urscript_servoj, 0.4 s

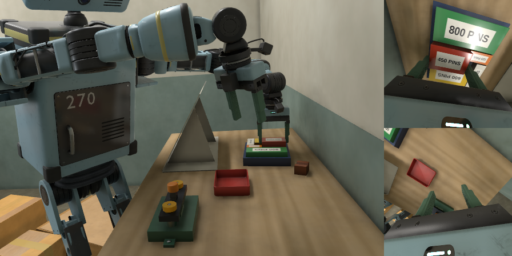R joints 110 -17 -90 23 -78 84 -42, 591 100 1106, 6 22 -97, 99 -12 3, 64. L joints 89 73 -91 92 85 -76 -40, 436 493 924, 1 1 -100, -86 -51 -1, 82. Torso joints 497. Base. Camera 989 -504 1261, -68 70 -24, 73 68 -8
servoj([1.9123, -0.3020, -1.5762, 0.4092, -1.3540, 1.4715, -0.7346]) # right
rq_move(108) # right
servoj([1.5515, 1.2742, -1.5940, 1.6009, 1.4829, -1.3195, -0.6948]) # left
rq_move(65) # left
set_torso([0.497])
set_base([0.000, 0.000, 0.0000])

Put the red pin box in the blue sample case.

servoj([1.9119, -0.3003, -1.5763, 0.4125, -1.3540, 1.4712, -0.7330]) # right
servoj([1.5315, 1.2660, -1.5974, 1.5877, 1.4783, -1.2958, -0.6974]) # left
rq_move(90) # left
set_base([0.000, 0.000, 0.0001])
